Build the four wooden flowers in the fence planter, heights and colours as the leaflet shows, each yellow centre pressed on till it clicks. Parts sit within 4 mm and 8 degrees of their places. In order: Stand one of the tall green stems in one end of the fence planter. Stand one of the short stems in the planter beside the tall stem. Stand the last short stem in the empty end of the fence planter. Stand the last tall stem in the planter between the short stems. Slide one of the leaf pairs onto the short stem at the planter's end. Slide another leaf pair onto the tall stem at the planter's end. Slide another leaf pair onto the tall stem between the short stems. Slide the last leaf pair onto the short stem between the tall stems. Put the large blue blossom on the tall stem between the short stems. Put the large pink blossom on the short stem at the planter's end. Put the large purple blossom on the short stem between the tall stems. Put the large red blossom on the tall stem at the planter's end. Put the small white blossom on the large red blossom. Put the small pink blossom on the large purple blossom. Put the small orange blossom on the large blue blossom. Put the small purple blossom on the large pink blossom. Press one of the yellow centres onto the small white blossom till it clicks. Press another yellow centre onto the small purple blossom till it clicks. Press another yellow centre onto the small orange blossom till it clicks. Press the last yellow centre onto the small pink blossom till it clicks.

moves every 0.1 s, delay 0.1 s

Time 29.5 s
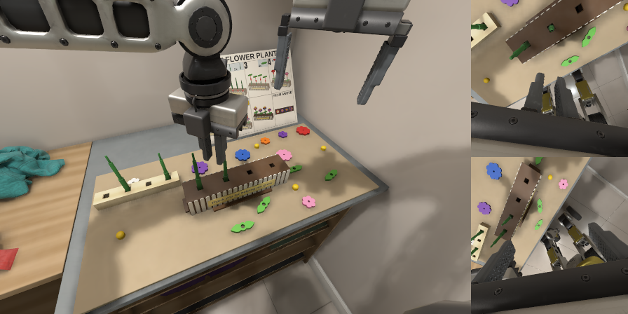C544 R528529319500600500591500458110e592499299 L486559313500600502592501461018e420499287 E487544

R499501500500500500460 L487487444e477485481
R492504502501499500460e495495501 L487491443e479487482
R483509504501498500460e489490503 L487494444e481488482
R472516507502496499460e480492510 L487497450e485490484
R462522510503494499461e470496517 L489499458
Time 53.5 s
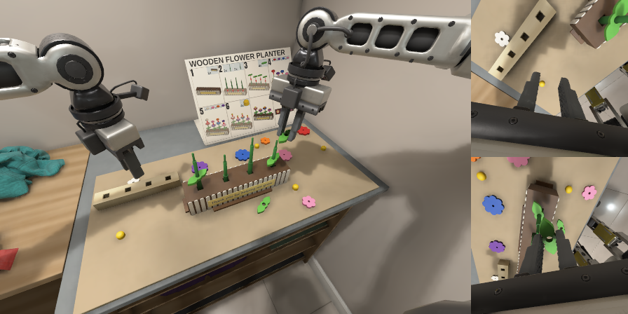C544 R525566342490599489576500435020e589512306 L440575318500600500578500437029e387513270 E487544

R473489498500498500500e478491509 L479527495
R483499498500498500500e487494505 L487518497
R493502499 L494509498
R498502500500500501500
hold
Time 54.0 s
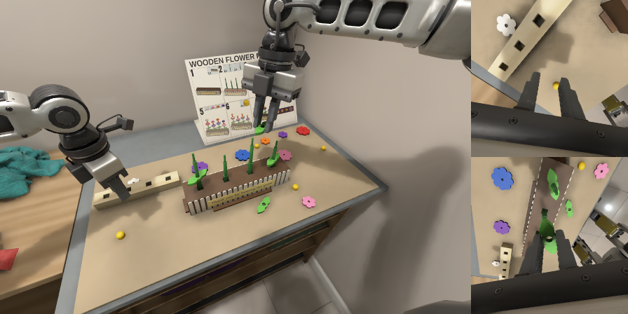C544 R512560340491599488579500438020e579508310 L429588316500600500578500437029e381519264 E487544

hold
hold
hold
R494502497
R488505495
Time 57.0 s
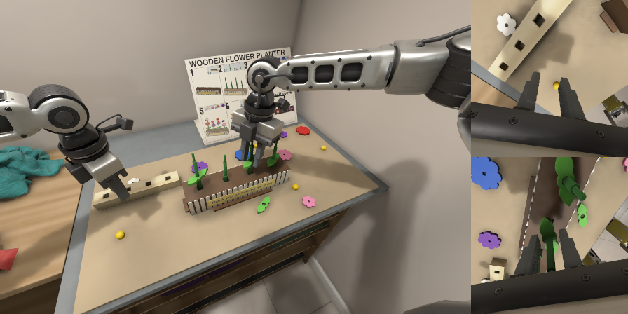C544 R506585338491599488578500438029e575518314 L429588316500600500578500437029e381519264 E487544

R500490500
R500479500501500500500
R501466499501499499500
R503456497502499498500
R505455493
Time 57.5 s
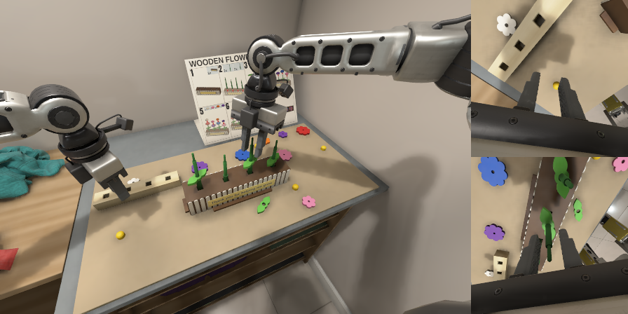C544 R507574338492599490579500439029e576514313 L429588316500600500578500437029e381519264 E487544

R507463488502500499500
R509481482502500498500
R511502478502499498500e514495492
R513525478502499498500e515504494
R512541479502500498500e513512497
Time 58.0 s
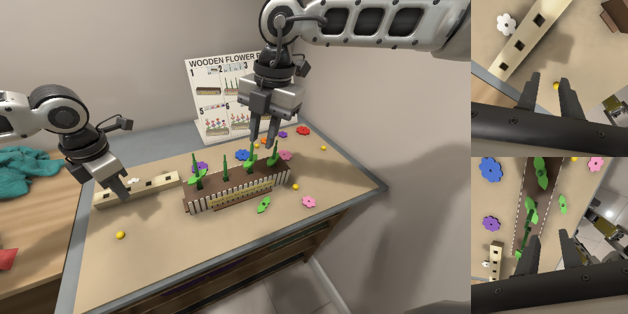C544 R511564329495600494579501439029e582507309 L429588316500600500578500437029e381519264 E487544

R510552482503500498500
R508557486503499497500
R506554490502499498500
R503546494502499499500
R502534497
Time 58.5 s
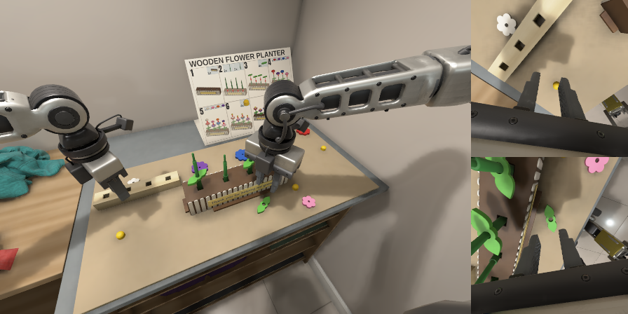C544 R516592321499600499580500440029e585517309 L429588316500600500578500437029e381519264 E487544

R501522499501500499500
R500511500
Re498498501
hold
hold
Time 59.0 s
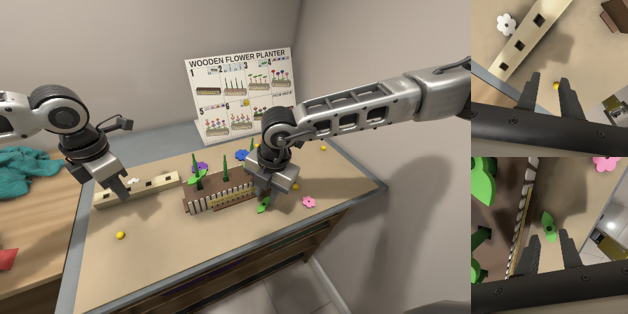C544 R516600321500600500580500440029e583522311 L429588316500600500578500437029e381519264 E487544

R500510501
R500521501
R500524500
R499519500
R500511500
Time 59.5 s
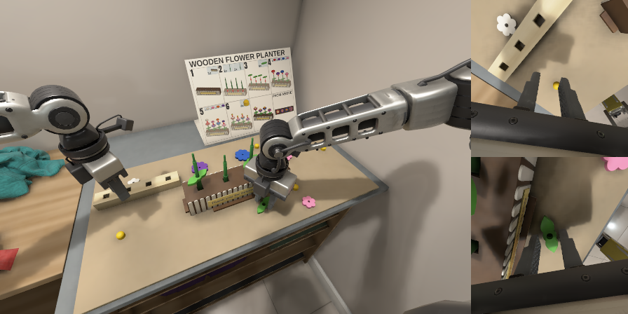C544 R516609321500600500580500440029e582525312 L429588316500600500578500437029e381519264 E487544

R500504500500499501471
hold
R500499500500500500500
hold
R500498500
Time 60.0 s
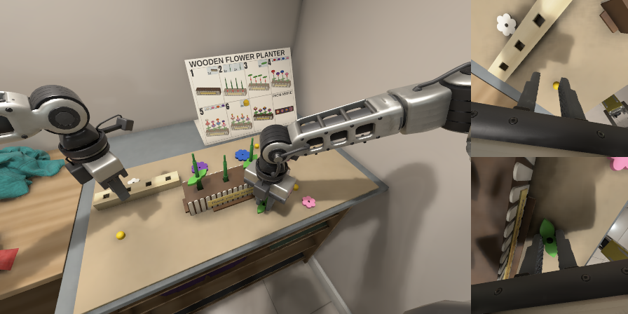C544 R516610321500600500580500441020e582527312 L429588316500600500578500437029e381519264 E487544

R500491500
R500481500
R499468501
R497457501e504476496
R494448503500501500500
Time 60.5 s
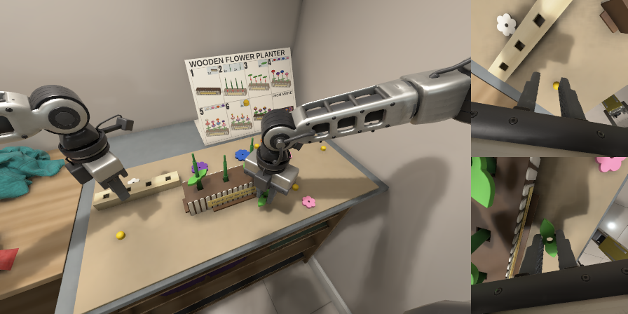C544 R516599321500600500580500441020e583523311 L429588316500600500578500437029e381519264 E487544

R491444504
R486444507499501499500
R481446510499501499500
R475454513500501500500
R471465514e471482506
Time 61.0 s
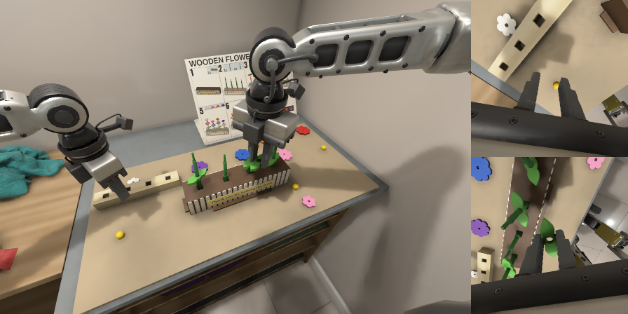C544 R508569325500600500579500439020e580509310 L429588316500600500578500437029e381519264 E487544

R472484514500501500500e470489507
R475501513
R485513508
R493515504
R498510501
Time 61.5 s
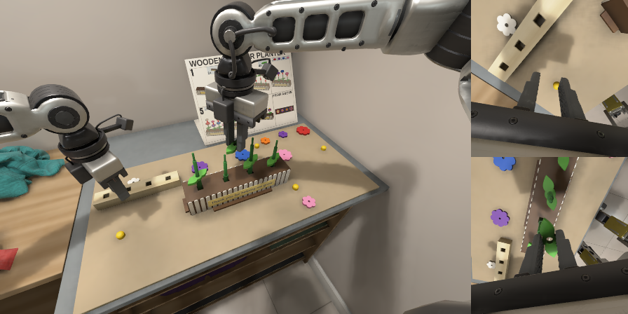C544 R496566331500600500579500438020e567505314 L429588316500600500578500437029e381519264 E487544

hold
hold
hold
R494503501
R487505502
R485506502
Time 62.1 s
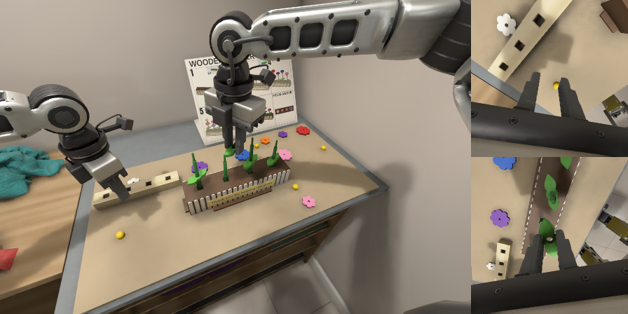C544 R495568331500600500579500438020e565507315 L429588316500600500578500437029e381519264 E487544

R488505501
R494505501501500500500
R498506501
R500509500
R500512499
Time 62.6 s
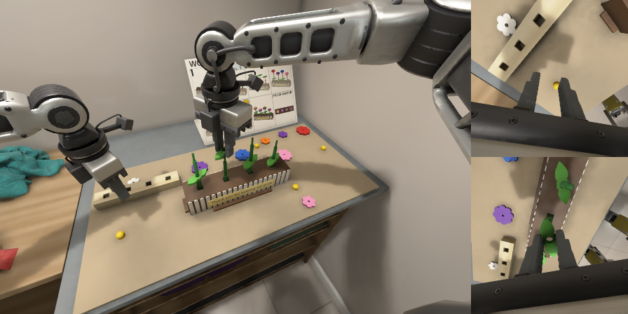C544 R490571332500600501579500438020e560508316 L429588316500600500578500437029e381519264 E487544

R500513500
R500512500
R500510500
R500509500
R500506500
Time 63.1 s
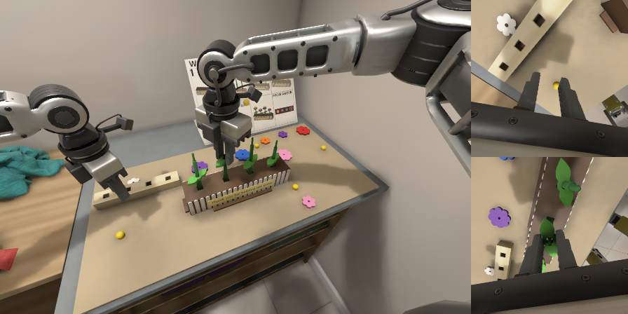C544 R490578332500600501579500438020e560511317 L429588316500600500578500437029e381519264 E487544

hold
hold
hold
R500506500
R500513500
R500519500
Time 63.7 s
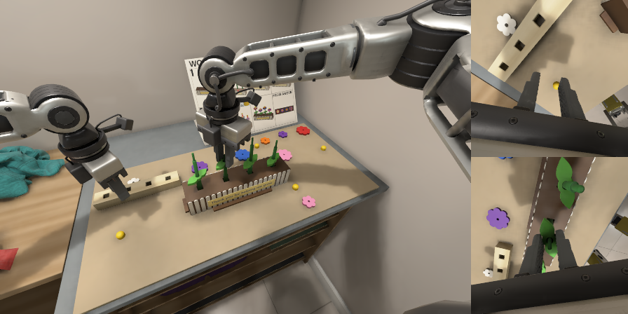C544 R490580332500600501579500438020e560512317 L429588316500600500578500437029e381519264 E487544

R500522500
R500519500
R500514500
hold
R501502500500500500510
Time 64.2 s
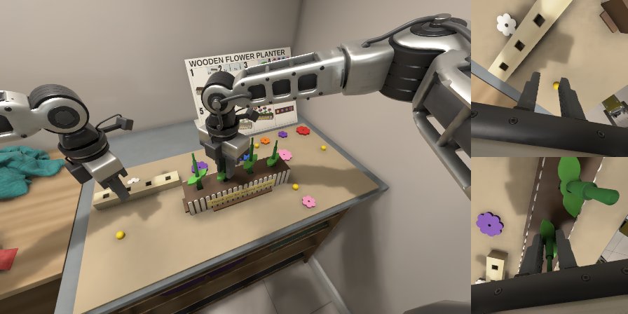C544 R490590332500600501579500438020e559517318 L429588316500600500578500437029e381519264 E487544

R500500500500500500509
R500500500
hold
R500499500
R500491500e500493499
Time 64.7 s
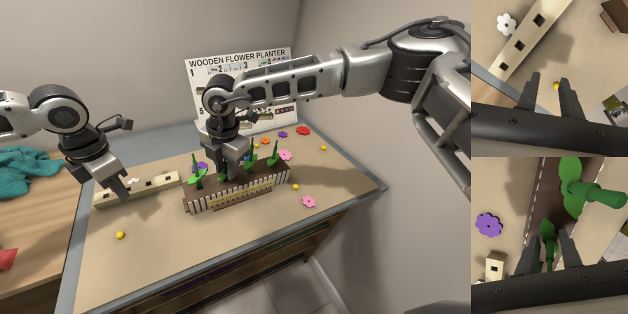C544 R490590332500600501579500438029e559518318 L429588316500600500578500437029e381519264 E487544

R500480501e500487498
R501466502500501500500e504481496
R502456504
R503450509500502500500
R505450515500503500500
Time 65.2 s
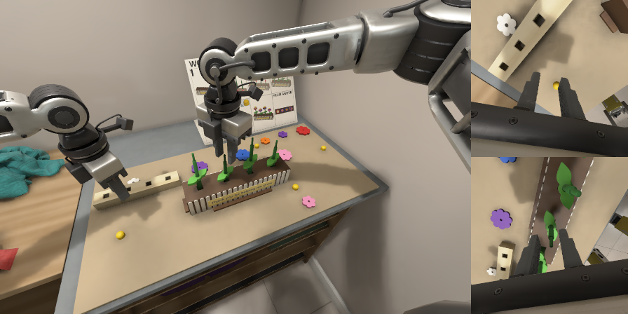C544 R491574333500600501578501437029e560510316 L429588316500600500578500437029e381519264 E487544

R508462524499503500500
R511479531499502500540
R512501538500502500500
R513520542500503499500
R513535541500504499500
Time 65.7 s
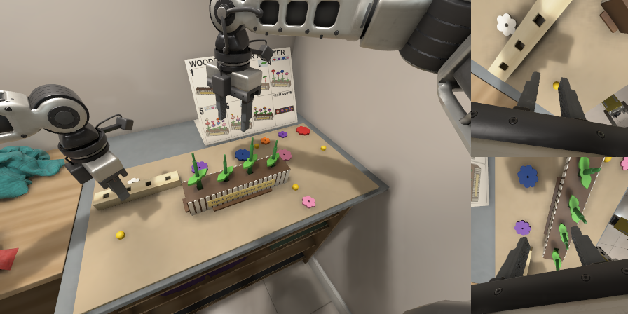C544 R496562350500600500575500433069e560506315 L429588316500600500578500437029e381519264 E487544

R513544538501503500500
R512550534501503500500
R509552528501503500500
R506550521501503500500
R505544514
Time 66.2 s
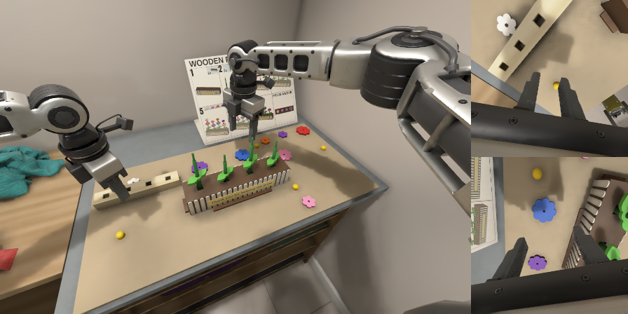C544 R502587368500600499570500429069e555520319 L429588316500600500578500437029e381519264 E487544

R503533508501501500500
R501521504
R499510501
hold
R500501500
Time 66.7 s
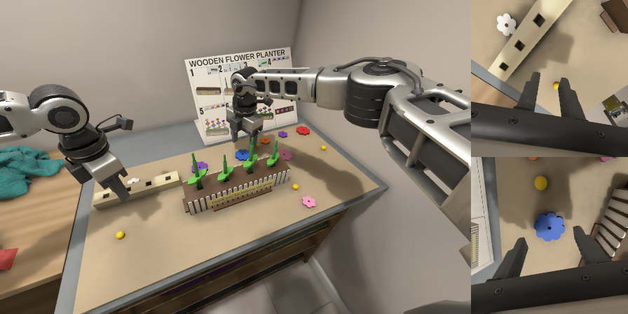C544 R503600371500600500569500428069e551529319 L429588316500600500578500437029e381519264 E487544

hold
R500502500
R500510500
R500520500
R500523500
R500520500
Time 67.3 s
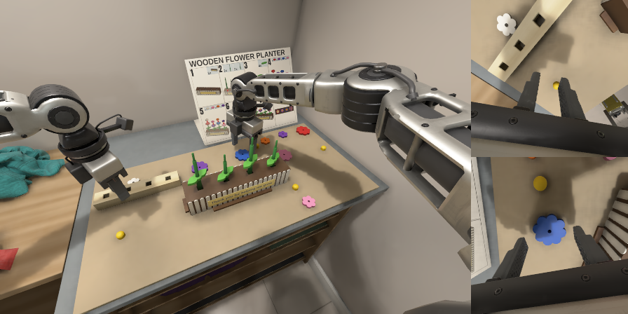C544 R503604371500600500569500428069e551532319 L429588316500600500578500437029e381519264 E487544

R500512500
R500504500
hold
R500500500500500500460
R500500500500500500460
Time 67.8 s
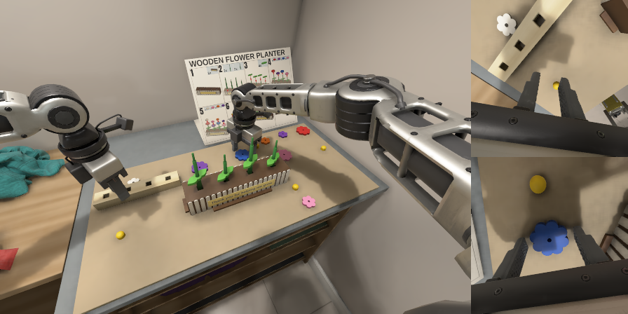C544 R503610371500600500569500428069e549535319 L429588316500600500578500437029e381519264 E487544

R500500500500500500460
R500500500500500500490
R500498500500500500490
R500492500500500500490e500491501
R500483500e503487501
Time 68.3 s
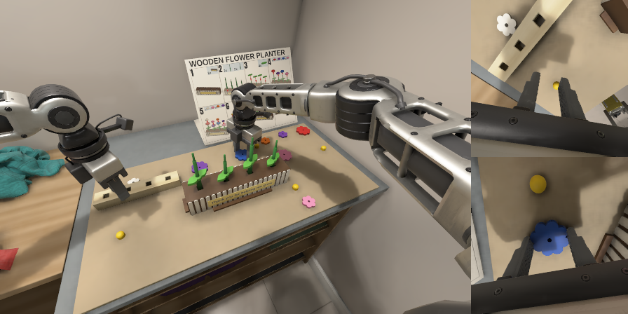C544 R503610371500600500569500428049e549535319 L429588316500600500578500437029e381519264 E487544

R501471497e508483502
R502463493e514478500 Le500499500
R504456487 L500500500
R505452481499500500500
R506451477
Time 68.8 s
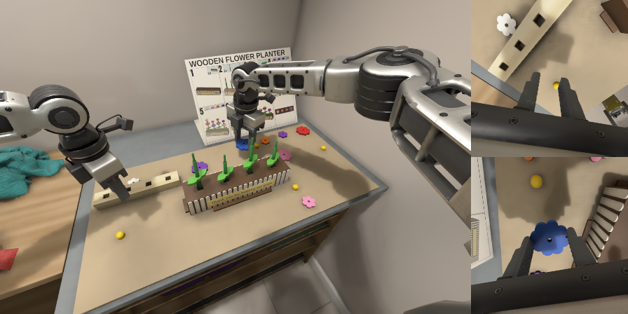C544 R504594368500600501569501428049e556524319 L429588316500600500578500437029e381519264 E487544

R507452473
R508455470
R509458469
R508465470
R507473473e516483490
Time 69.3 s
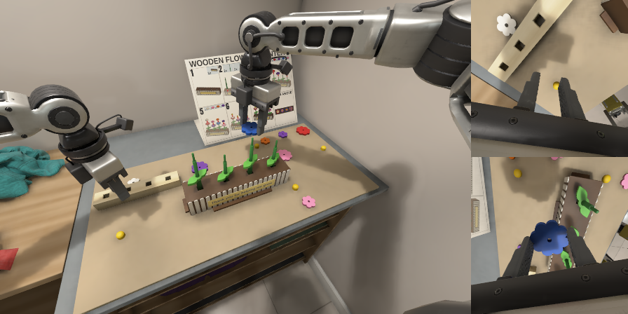C544 R508568353500600501569501428049e569510314 L429588316500600500578500437029e381519264 E487544

R505485480499499500500
R504495486
R502499493
hold
hold
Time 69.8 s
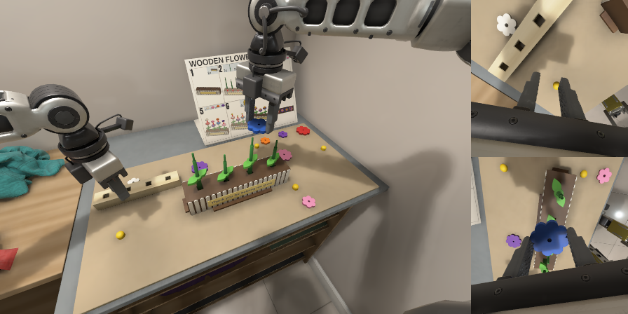C544 R511560343500600500570500428049e575505311 L429588316500600500578500437029e381519264 E487544

hold
R496503495
R492506490
R491506489
R493505491
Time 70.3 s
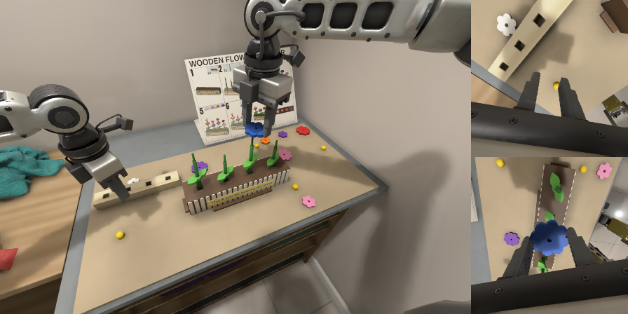C544 R509562341500600500570500428049e575505311 L429588316500600500578500437029e381519264 E487544

R496505495
R498506498
R499507500
R500507500
hold
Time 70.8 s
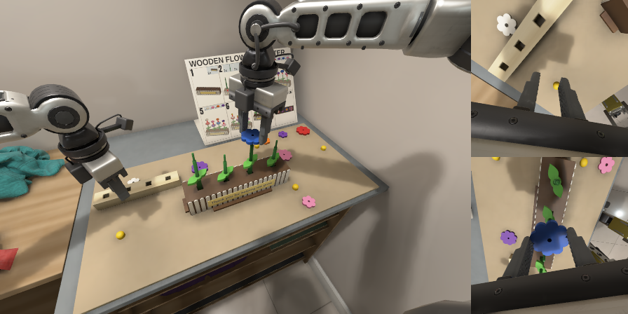C544 R507565339500600500570500428049e574506312 L429588316500600500578500437029e381519264 E487544

hold
R500500500
hold
R500501500
R500505500
R500510500
R500511500
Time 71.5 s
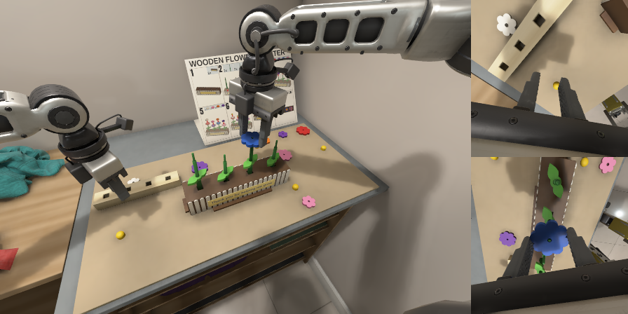C544 R507567339500600500570500428049e574507312 L429588316500600500578500437029e381519264 E487544

R500509500
R500505500
R500502500500500500511
hold
hold
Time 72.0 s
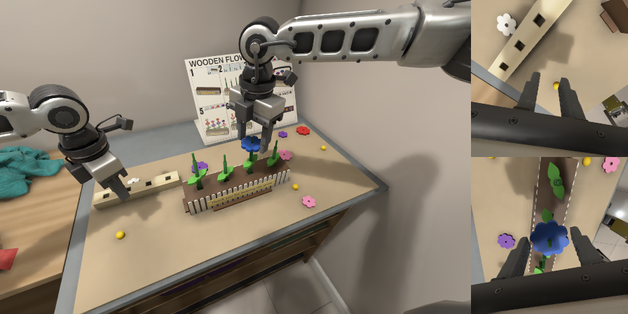C544 R507571339500600500570500428060e574509313 L429588316500600500578500437029e381519264 E487544

hold
R501498500
R502493502
R506489506
R515492515499500501500
R525499525499500501508
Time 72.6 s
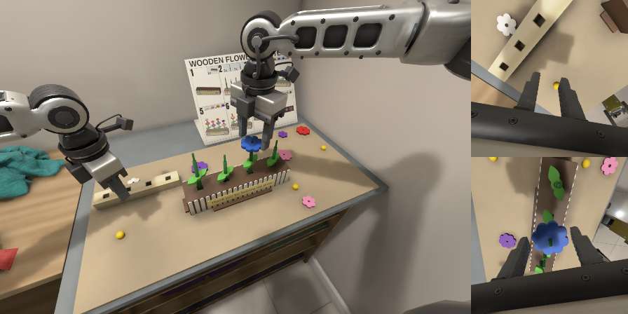C544 R508568340500600500570500428060e575508312 L429588316500600500578500437029e381519264 E487544

R533507533498499502500
R538513537497498503500e513511497
R539520537497498503500e509513499
R537527535497498503500e504517502
R533536532497498503500
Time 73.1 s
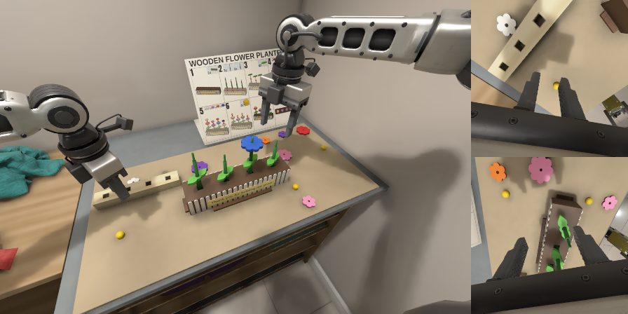C544 R526573357495600495571500430068e581513311 L429588316500600500578500437029e381519264 E487544

R527542527497498503500
R518544518498499502500
R510541511499499501500
R504531505500499501500
R501520502500500501500
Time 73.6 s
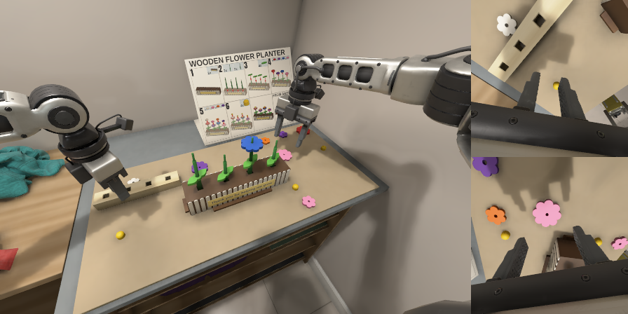C544 R539594369491599489573500432068e579526313 L429588316500600500578500437029e381519264 E487544

R500510501
hold
R500500500
hold
R500501500
R500511500
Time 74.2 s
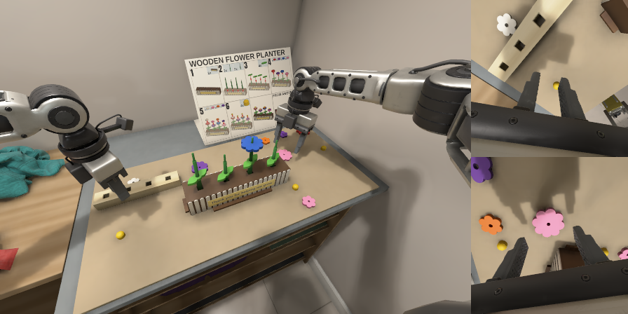C544 R539600370490599489573500432068e578529314 L429588316500600500578500437029e381519264 E487544

R500521500
R500523500500499500500
R499519500
R500511500
R500504500500500500460
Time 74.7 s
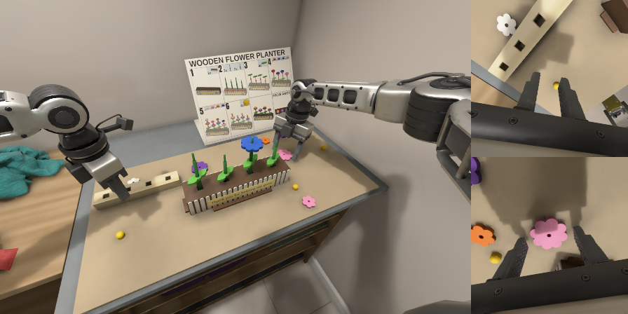C544 R539609370490599489574500433068e576534314 L429588316500600500578500437029e381519264 E487544

R500500500500500500460
R500500500500500500460
R500500500500500500490
R500499500500500500490 L501500501500500500540
R499492499500500500490 L507501507
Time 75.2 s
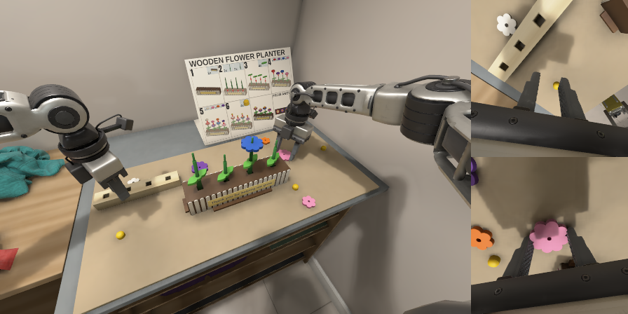C544 R539610370490599489574500433049e576534314 L429588316500600500578500437029e381519264 E487544

R498483497 L514502515500499500500
R496472492500501500500 L524504526
R492464486500502500500 L532505534500498500500
R489458482e514473493 L538506540
R487454478499502500500e512472493 L541507543501498500500
